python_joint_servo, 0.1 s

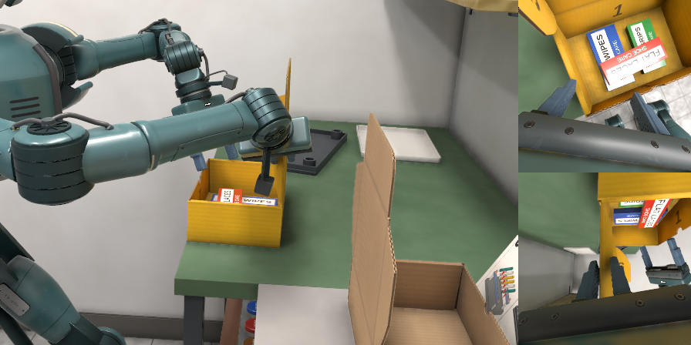R joints 91 34 -86 81 -48 52 -66, 552 -9 958, 8 84 -53, -98 -4 -22, 18. L joints 100 60 -92 132 79 -73 44, 410 165 888, 39 -20 -90, -50 -86 -3, 85. Torso joints 261. Base. Camera 632 -1109 1293, -10 94 -32, 99 12 5
right.servo_j([1.587, 0.599, -1.495, 1.412, -0.841, 0.903, -1.153])
right.gripper.move(0.018)
left.servo_j([1.743, 1.046, -1.612, 2.310, 1.374, -1.277, 0.775])
left.gripper.move(0.085)
torso.move(0.261)
base.move(0.000, 0.000, 0.000)

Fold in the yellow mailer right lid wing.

right.servo_j([1.582, 0.596, -1.493, 1.409, -0.840, 0.902, -1.158])
right.gripper.move(0.012)
left.servo_j([1.717, 1.039, -1.633, 2.296, 1.367, -1.261, 0.767])
left.gripper.move(0.084)
torso.move(0.259)
